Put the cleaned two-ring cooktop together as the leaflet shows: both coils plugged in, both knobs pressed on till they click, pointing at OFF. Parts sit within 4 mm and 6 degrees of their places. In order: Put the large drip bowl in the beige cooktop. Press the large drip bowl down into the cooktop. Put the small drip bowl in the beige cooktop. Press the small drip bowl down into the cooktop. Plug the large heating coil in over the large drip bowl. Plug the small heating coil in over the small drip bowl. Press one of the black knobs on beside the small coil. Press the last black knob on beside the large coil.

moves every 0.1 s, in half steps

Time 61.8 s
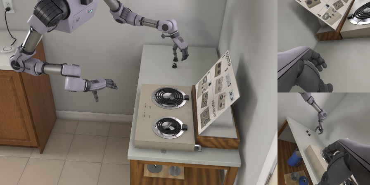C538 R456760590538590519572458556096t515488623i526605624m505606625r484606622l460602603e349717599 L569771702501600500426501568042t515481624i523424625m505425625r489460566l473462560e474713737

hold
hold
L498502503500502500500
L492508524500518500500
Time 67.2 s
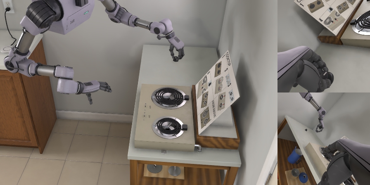C538 R446760582539590517575458552096t515488623i526605624m505606625r484606622l460602603e342717598 L561766688502600500418501558018t515470624i522438625m505437625r488458556l472460551e466711735

B477451455
B473444448
B472442445
B472442446
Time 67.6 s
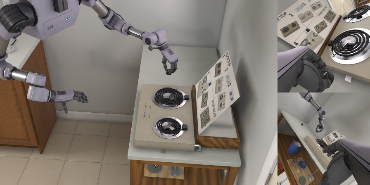C538 R416760562541590511581458540096t515488623i526605624m505606625r484606622l460602603e317717593 L545766649501600500428501569018t515470624i522438625m505437625r488458556l472460551e459712711

B473445448
B474449452
B478457459
B485468469
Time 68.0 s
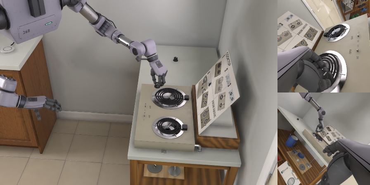C538 R387760548542590505586458529096t515488623i526605624m505606625r484606622l460602603e292717592 L526766618501600500438501578018t515470624i522438625m505437625r488458556l472460551e449712689

B491479480
hold
hold
hold
